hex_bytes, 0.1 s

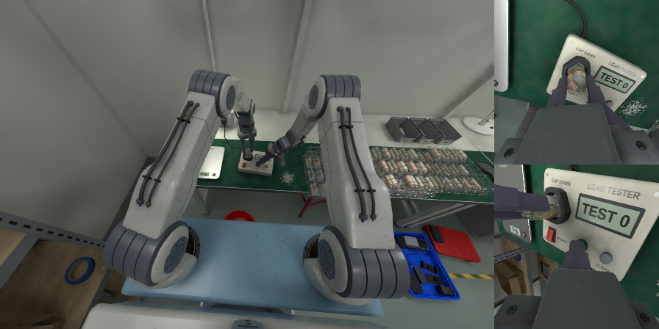R 58 674 493, -57 82 4, 82 58 -6, 0. L 3 641 547, 4 100 -8, 94 -1 35, 29. Camera 738, 0 81 58, 100 0 0

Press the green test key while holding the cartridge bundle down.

7FD7CF76B800800800FFF800800800800800800ACE
